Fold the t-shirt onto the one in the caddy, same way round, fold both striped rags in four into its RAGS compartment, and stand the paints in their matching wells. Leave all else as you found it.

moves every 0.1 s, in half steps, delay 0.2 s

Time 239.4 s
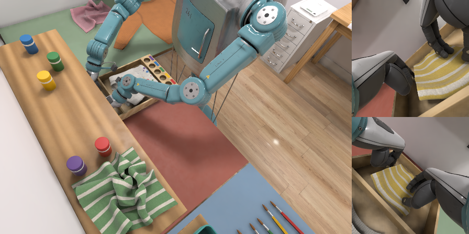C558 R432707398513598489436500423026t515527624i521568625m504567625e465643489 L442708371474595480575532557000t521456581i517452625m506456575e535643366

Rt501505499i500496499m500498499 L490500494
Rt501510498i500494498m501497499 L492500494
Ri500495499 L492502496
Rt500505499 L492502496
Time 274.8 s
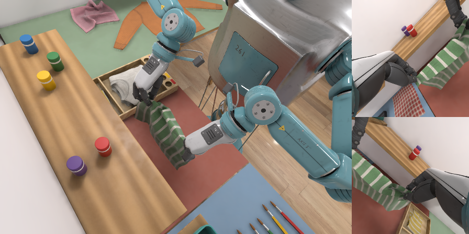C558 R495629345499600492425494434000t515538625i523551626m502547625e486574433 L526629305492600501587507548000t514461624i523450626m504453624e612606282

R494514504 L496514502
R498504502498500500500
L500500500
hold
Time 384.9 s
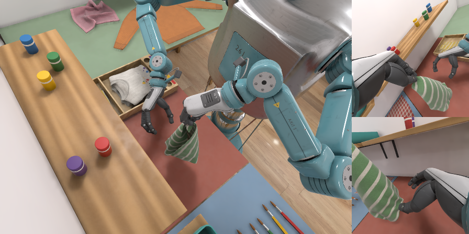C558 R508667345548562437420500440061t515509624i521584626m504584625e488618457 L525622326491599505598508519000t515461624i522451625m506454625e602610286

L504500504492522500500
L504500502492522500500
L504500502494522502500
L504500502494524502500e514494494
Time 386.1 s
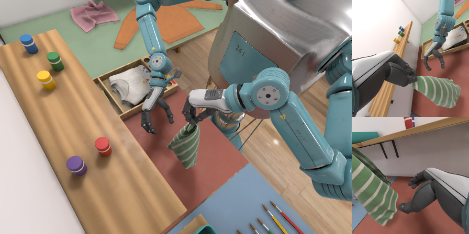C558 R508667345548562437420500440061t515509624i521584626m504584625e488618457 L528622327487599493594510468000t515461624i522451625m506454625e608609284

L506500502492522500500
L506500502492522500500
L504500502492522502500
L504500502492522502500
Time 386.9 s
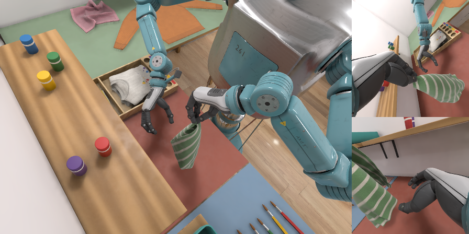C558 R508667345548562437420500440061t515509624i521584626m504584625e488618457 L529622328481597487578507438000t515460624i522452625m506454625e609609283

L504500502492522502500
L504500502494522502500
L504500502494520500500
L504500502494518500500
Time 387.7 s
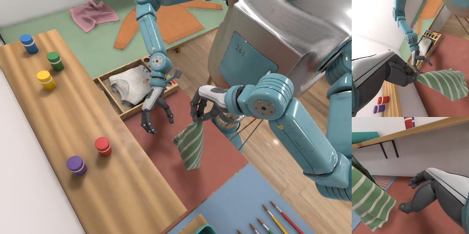C558 R508667345548562437420500440061t515509624i521584626m504584625e488618457 L531622328475595484555500417000t515460624i522452625m506454625e609608283

L500500500
hold
hold
hold
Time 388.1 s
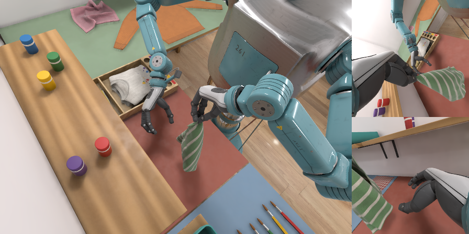C558 R508667345548562437420500440061t515509624i521584626m504584625e488618457 L531622328474595483553500415000t515460624i522452625m506454625e609608283

hold
hold
hold
hold
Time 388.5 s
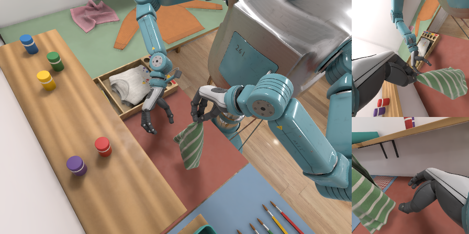C558 R508667345548562437420500440061t515509624i521584626m504584625e488618457 L531622328474595483553500415000t515460624i522452625m506454625e608608283

hold
hold
hold
hold
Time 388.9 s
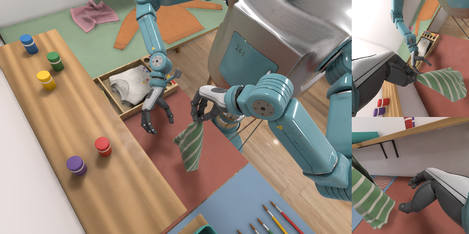C558 R508667345548562437420500440061t515509624i521584626m504584625e488618457 L531622328474595483553500415000t515460624i522452625m506454625e608608283

hold
hold
hold
hold
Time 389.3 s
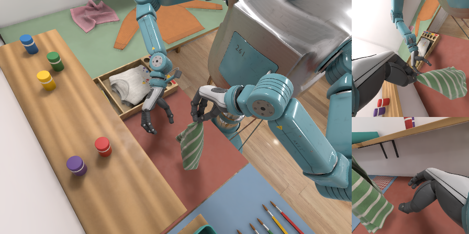C558 R508667345548562437420500440061t515509624i521584626m504584625e488618457 L531622328474595483553500415000t515460624i522452625m506454625e608608283

hold
hold
hold
hold
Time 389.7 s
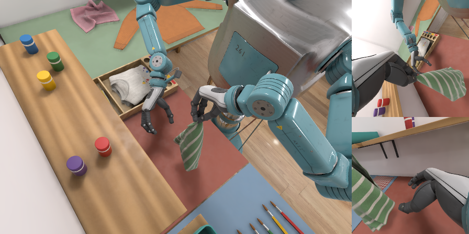C558 R508667345548562437420500440061t515509624i521584626m504584625e488618457 L531622328474595483553500415000t515460624i522452625m506454625e608608283

hold
hold
hold
hold
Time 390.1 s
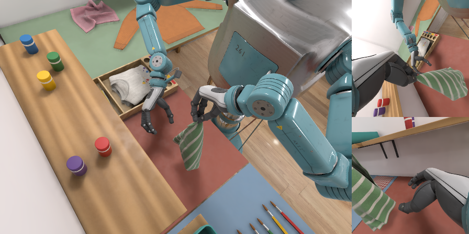C558 R508667345548562437420500440061t515509624i521584626m504584625e488618457 L531622328474595483553500415000t515460624i522452625m506454625e608608283

hold
hold
hold
hold
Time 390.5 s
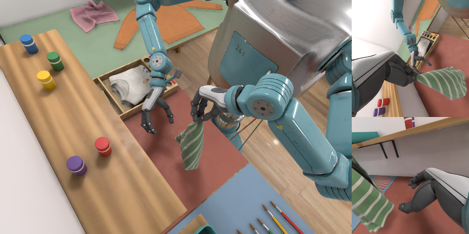C558 R508667345548562437420500440061t515509624i521584626m504584625e488618457 L531622328474595483553500415000t515460624i522452625m506454625e608608283

hold
hold
hold
hold
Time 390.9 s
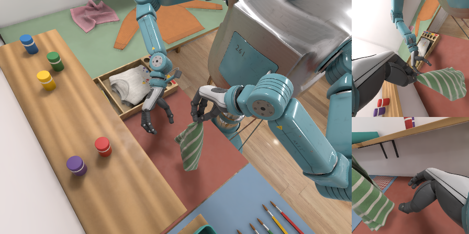C558 R508667345548562437420500440061t515509624i521584626m504584625e488618457 L531622328474595483553500415000t515460624i522452625m506454625e608608283

hold
hold
hold
hold
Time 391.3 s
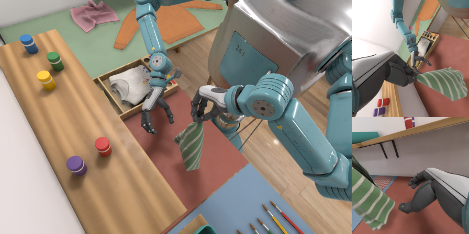C558 R508667345548562437420500440061t515509624i521584626m504584625e488618457 L531622328474595483553500415000t515460624i522452625m506454625e608608283

hold
hold
hold
hold
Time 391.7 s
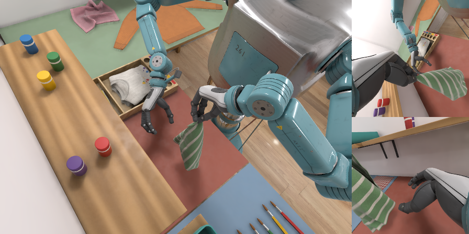C558 R508667345548562437420500440061t515509624i521584626m504584625e488618457 L531622328474595483553500415000t515460624i522452625m506454625e608608283

hold
hold
hold
hold
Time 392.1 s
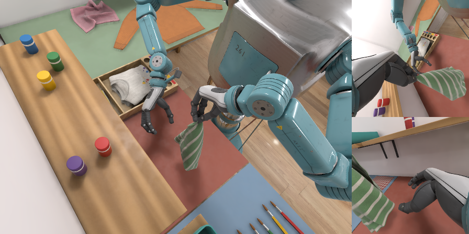C558 R508667345548562437420500440061t515509624i521584626m504584625e488618457 L531622328474595483553500415000t515460624i522452625m506454625e608608283

hold
hold
hold
hold
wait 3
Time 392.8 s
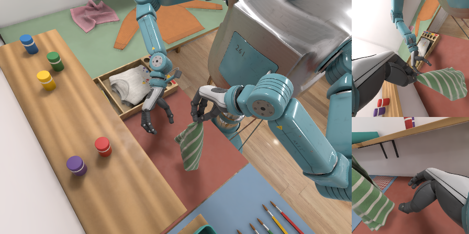C558 R508667345548562437420500440061t515509624i521584626m504584625e488618457 L531622328474595483553500415000t515460624i522452625m506454625e608608283

hold
hold
hold
hold
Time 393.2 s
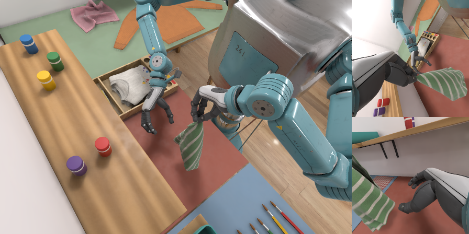C558 R508667345548562437420500440061t515509624i521584626m504584625e488618457 L531622328474595483553500415000t515460624i522452625m506454625e608608283

R502500498500498500500t500503500i500499500m500498500
R502500498498494498500t500506500i500496500m500495500
R504502496498490496500
R504502496496488496500i500495500m500496500
R508502494496486496500t500506500
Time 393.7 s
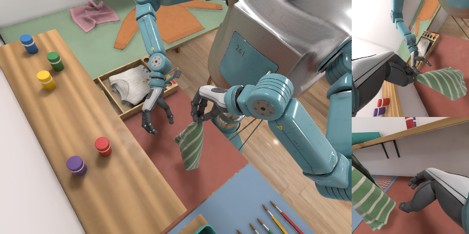C558 R509667345550561438422500438054t515512624i521582626m504581625e488618457 L531622328474595483553500415000t515460624i522452625m506454625e608608283

R508504492496484496500t500501500
R508504492496484496500t500505500i500496500m500498500
R510504492496484496500t500498500i500500499m500499500
R510504492496484496500i500501500
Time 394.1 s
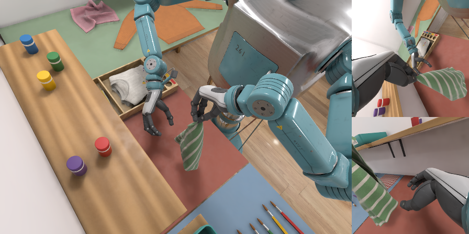C558 R511668343558557442429501429047t515517624i521578626m504579625e487617456 L531622328474595483553500415000t515460624i522452625m506454625e608608283

R510506492496484494500i500502500m500501500
R510506492496484494500t500499500
R510506492496484496500
R512504492496486496500
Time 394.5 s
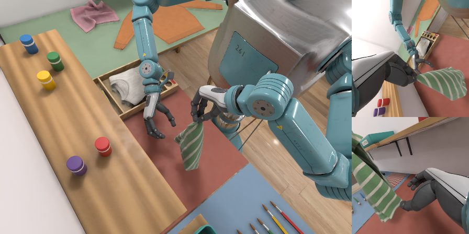C558 R513669342567553448438501421048t515515624i521579625m504578625e487616452 L531622328474595483553500415000t515460624i522452625m506454625e608608283

R514506492496488496500
R514508492498490496500
R514508492500492498500
R514508490500494498500
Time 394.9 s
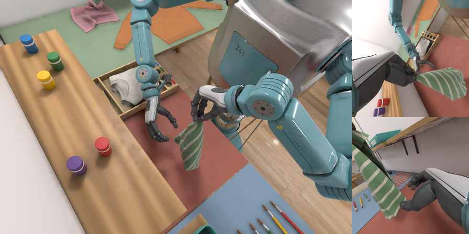C558 R516670341573550453446500416048t515515624i521579625m504578625e487616448 L531622328474595483553500415000t515460624i522452625m506454625e608608283

R516510490498494498500
R518512492498494498500
R518510492
R516510492500496500500
